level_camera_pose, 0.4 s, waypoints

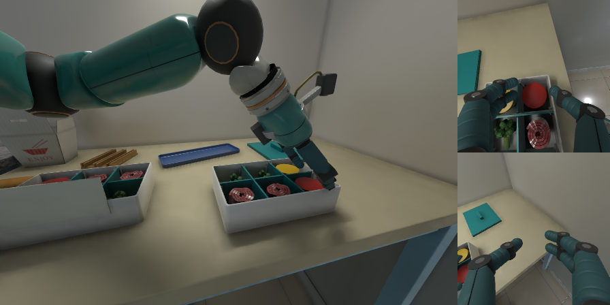R 346 22 191, 29 56 77, 93 1 -36, 36, tips 0 -27 145, 12 26 147, -12 26 146. L 147 121 246, 62 76 18, 11 15 -98, 51, tips 0 34 145, 12 -33 147, -12 -34 147. Base. Head 32 20. Camera 195, 0 35 94, 100 0 0
R587506298529556577593501464036t500500500i500500500m500500500 L537530311562576518511515402051t500500500i500500500m500500500 B500500500 E500500

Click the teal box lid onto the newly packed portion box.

Rt500499500 L537519311562576519511515402051m500499500
